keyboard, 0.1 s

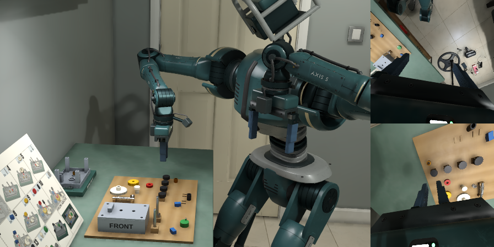R -57 567 1434, 1 100 1, -11 2 -99, 22. L 219 357 1026, 0 100 0, 60 0 -80, 110. Base. Camera 671, 1 30 95, 100 -3 0

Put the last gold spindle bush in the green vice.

R> d12 f11 w1 i1 l1
